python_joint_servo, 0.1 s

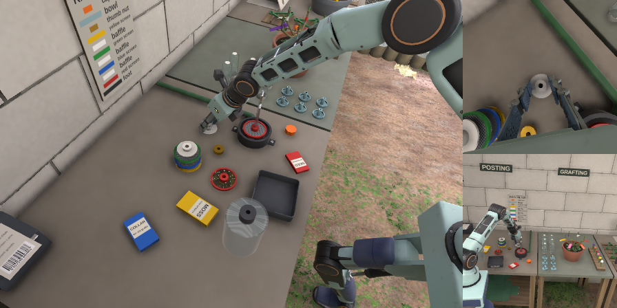R joints 31 58 10 80 -27 15 22, 680 -303 30, 43 -20 -88, -43 -90 0, 40. Torso joints 313. Base. Camera 468 301 666, 13 -62 -78, -95 -30 8
arm.servo_j([0.543, 1.012, 0.167, 1.400, -0.472, 0.260, 0.379])
arm.gripper.move(0.040)
torso.move(0.313)
base.move(0.000, 0.000, 0.000)

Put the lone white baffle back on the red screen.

arm.gripper.move(0.017)
